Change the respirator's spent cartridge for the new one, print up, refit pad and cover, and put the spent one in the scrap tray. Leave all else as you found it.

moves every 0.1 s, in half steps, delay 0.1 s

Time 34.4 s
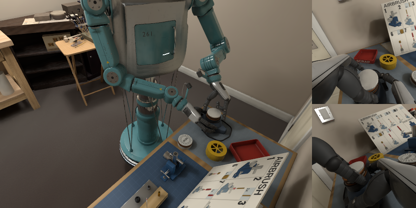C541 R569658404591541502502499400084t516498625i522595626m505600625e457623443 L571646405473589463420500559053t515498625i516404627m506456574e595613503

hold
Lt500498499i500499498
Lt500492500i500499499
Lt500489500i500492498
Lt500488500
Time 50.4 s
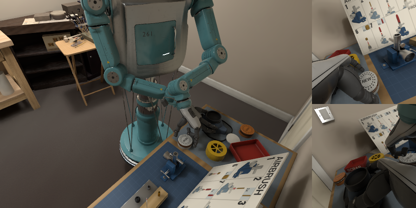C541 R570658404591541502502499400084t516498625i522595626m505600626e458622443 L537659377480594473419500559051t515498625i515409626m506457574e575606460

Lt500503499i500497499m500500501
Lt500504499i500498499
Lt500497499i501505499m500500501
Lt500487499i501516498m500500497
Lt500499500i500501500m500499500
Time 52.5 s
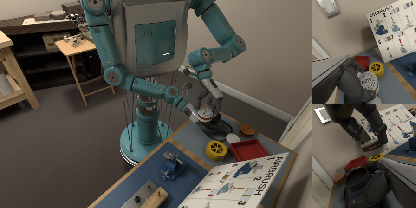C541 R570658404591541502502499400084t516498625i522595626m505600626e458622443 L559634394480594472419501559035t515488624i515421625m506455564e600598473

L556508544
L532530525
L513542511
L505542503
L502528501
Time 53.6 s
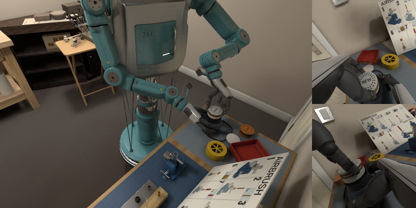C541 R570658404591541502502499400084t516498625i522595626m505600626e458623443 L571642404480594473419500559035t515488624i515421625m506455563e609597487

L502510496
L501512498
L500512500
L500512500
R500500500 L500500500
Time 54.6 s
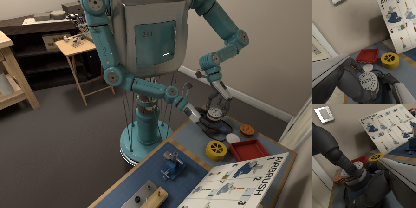C541 R570658404591541502502499400084t515499625i521595626m504600626e457623443 L571643403480594473419500559035t515489624i515422625m506455563e608598487

hold
L501496498
L500490500
L500490500
hold
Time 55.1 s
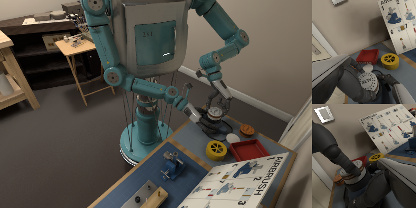C541 R570658404591541502502499400084t515499625i521595626m504600626e458623443 L571642403480594473419500559035t514489624i515422625m506455563e608598487

L500498500
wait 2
L500502500
L500508500
L502512501
L502512501
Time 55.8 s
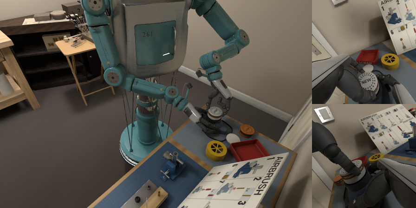C541 R570658404591541502502499400084t515499625i521595626m504600626e458623443 L571642403480594473419500559035t514489624i515422625m506455563e608598487

L500512500
L502514501
L502514501
hold
hold
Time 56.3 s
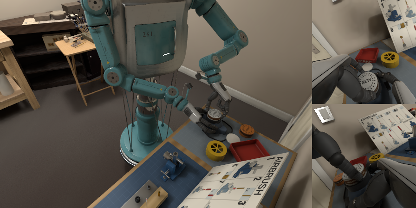C541 R570658404591541502502499400084t515499625i521595626m504600626e458623443 L571646403480594473419500559035t514489624i515422625m506455563e608599488

Lt501485499i502513499
Lt500494500i501506500
Lt500501500i499500500
Li500499500
Lt500502500i500499500
L500502500t500502500i500498500
Lt500504500i500495500m500500501
Lt500509500i500488500m500501505
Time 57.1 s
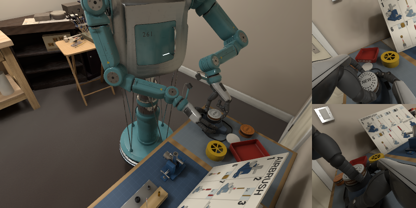C541 R570658404591541502502499400084t515499625i521595626m504600626e458623443 L572646403480594473419500559040t514492624i515419625m506455563e608599488

Lt500510500i500487500m500502507
Lt501507500i500491500m500501507
Lm500500506
Lt501500500
L501500498501502498500m500500503
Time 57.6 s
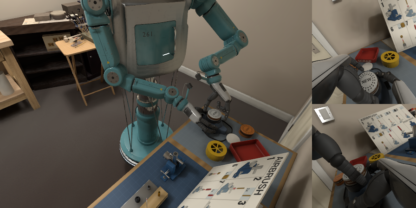C541 R570658404591541502502499400084t515499625i521595626m504600626e458623443 L572646403480594473419500559055t515501624i515406625m506457571e608599488

L501488498505520494500
L500474496512542490500m500500501
L502466492513560482500
L506466487512570477500e537442489
L514476480506576474500
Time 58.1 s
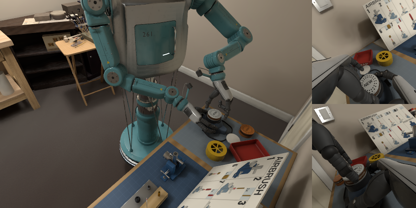C541 R570658404591541502502499400084t515499625i521595626m504600626e458623443 L572642403482597484439502579055t515501624i515406625m506457574e612593487

Rt500531500i499481501 L522492473500578473500
L527502469495578473500
L528504467493578474500
L528506467491580473500
L529508468491580473500e512448472
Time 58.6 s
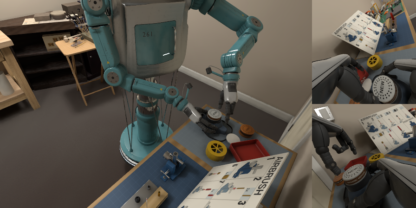C541 R570658404591541502502499400084t516498625i522595626m505600626e458623443 L578639396500600491507509599055t515501624i515406625m506457574e619581485

L528506471492572476500e507442463
L524504474492560480500e501452462
L522508478494554481500
L521518477494554481500
L521526477494554481500e480530477
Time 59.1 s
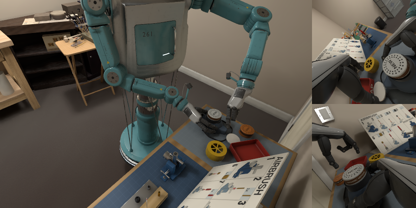C541 R570658404591541502502499400084t516498625i522595626m505600626e458623443 L585641388512597480565508575055t515501624i515406625m506457574e620569477

L517530479495552484500e473552482
L513542488496540487500
L508552493496524491500
L504538496497512496500
hold
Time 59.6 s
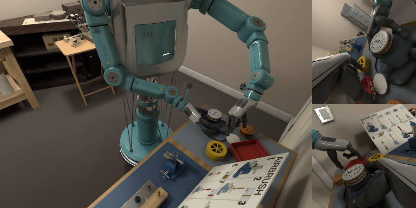C541 R570658404591541502502499400084t516498625i522595626m505600626e457623443 L590651383515594470589500545055t515501624i515406625m506457574e613579472

hold
hold
L500506500501484498500t500495500i500505500
L498510499501470498500
L499512497500464500500t500495500
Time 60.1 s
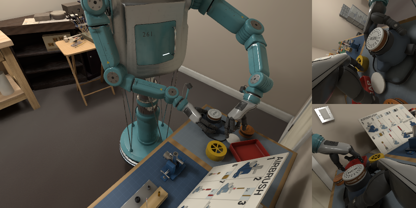C541 R570658404591541502502499400084t516498625i522595626m505600626e457623443 L590653383516594470588500547054t515500624i515406625m506457574e613580471

L499516497500466500500t500496500i500503500
L498526499500476500500t500490500i501510500m500500497
L499536497499488502500t500498500i500502500m500499500
L501536498t500502500i500498500m500500501
L501528498500498500500m500500502
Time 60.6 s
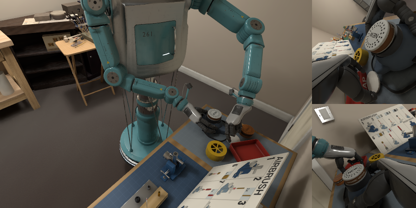C541 R570658404591541502502499400084t516498625i522595626m505600626e457623443 L590660383523594475574500567040t515491624i515416626m506456573e612581470

L500516500
hold
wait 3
Lt500495500i500505500
Lt500489500i500511500
Lt500488500i500512500
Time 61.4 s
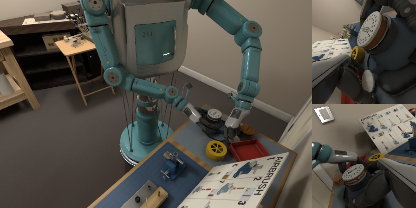C541 R570658404591541502502499400084t516498625i522595626m505600626e458623443 L590663383523594475574500568044t515494624i515413625m506456574e611582470

Lt500498500i500502500
Lt501495500i501505500m500500497
hold
L500496500t501493500i501506500m500500497
L499488502498500499500m500500497
L497472501496500496500i501506499m500500497e515476505
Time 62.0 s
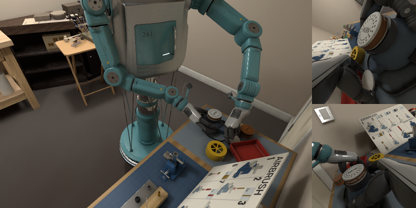C541 R570658404591541502502499400084t516498625i522595626m505600626e458623443 L590663383523594475574500567037t515489625i515417626m506456572e611582470

L496458504493500492500m500500497e521468511
L497450505489500490500
L497454505489500490500i500506500m500500497
L498466504492500494500
L499484502
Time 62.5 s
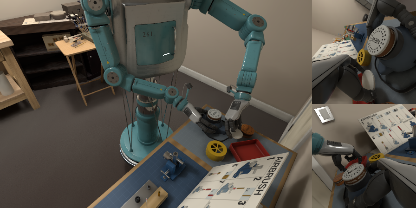C541 R570658404591541502502499400084t516498625i522595626m505600626e457623443 L589652384530590469574499568037t515489625i515418625m506456568e616577474

L500496500498500499500m500499498
hold
hold
hold
L499482502
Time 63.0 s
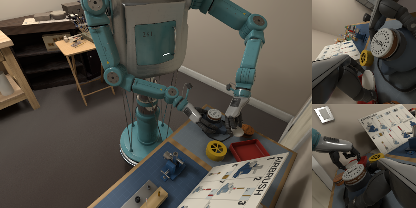C541 R570658404591541502502499400084t516498625i522595626m505600626e457623443 L589650384531589467574500568037t515489625i515418625m506455565e617577476

L496460504
L483450516500498500500
L469452531
L454470547500496500500
L448488555500494500500
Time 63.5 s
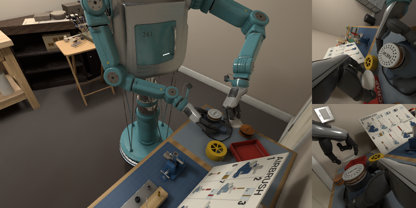C541 R570658404591541502502499400084t516498625i522595626m505600626e457623443 L585640389531589467573500568037t515489625i515418625m506455565e619574480

L444498559500494500500
L446502556500494500500
L458508544
L474514530502496501500
L487510513
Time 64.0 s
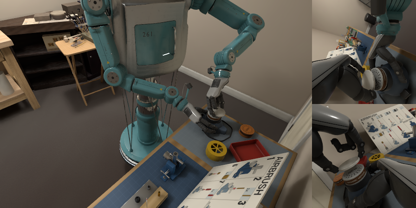C541 R570658404591541502502499400084t516498625i522595626m505600626e457623443 L572640403533589469569500572037t515489625i515418625m506455565e620579487

L494504504
hold
hold
hold
L500512500e499498497
L500520500
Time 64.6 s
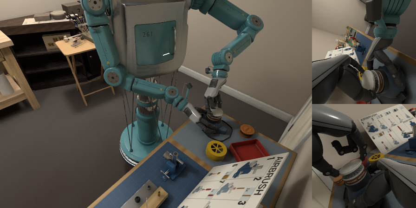C541 R570658404591541502502499400084t516498625i522595626m505600626e457623443 L570641404533589469569500573037t515489625i515418625m506455565e619581487

L500514500
hold
L500502500
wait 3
Lt500497500i500503500
Lt501500500i501500500
Lt500501500i500499500
Lt500502500i500498500
Lt500502500i500498500
Lt500503500i500497500
L500500500t500509500i500492500m500501504
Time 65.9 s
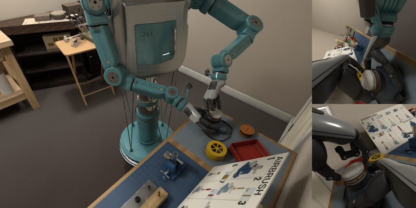C541 R570658404591541502502499400084t516498625i522595626m505600626e458622443 L570644404533589470569499573041t515491625i515415625m506455565e619581487

Lt500508500i500492500m500500506
Lm500501507
Lm500500506
L501486498504494506500
L502464496513482515500
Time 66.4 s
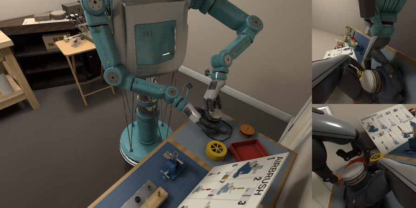C541 R570658404591541502502499400084t516498625i522595626m505600626e458622443 L570643404532590471568500574053t515499625i515407625m506456573e619581487

L502456483515466523500
L498466463510450525500
L496482449505438522500
L495496442500432518500
L497504438497430514500e453536441
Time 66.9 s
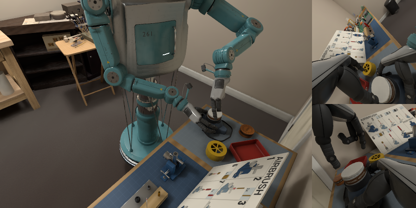C541 R570658404591541502502499400084t516498625i522595626m505600626e458622443 L570636395521597491526504596053t515499625i515407625m506456574e614584478

L495506437498430513500
L495504437496430512500
L495506437496430513500
L497508438496430513500
L497508438497430514500e423510435
